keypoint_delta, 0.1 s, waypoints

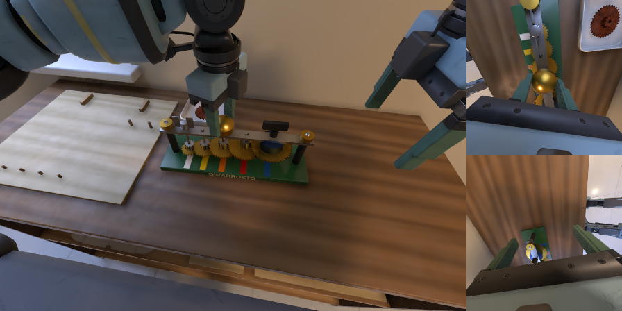R 221 187 195, -1 100 0, -12 0 -99, 110. L -22 266 291, 1 100 0, 49 0 87, 46. Base. Head 9 52. Camera 1194, 0 79 61, 100 0 0

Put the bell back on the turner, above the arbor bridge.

R499500499501499501502500501 L500502500493500489507500512 B500500501 E499500
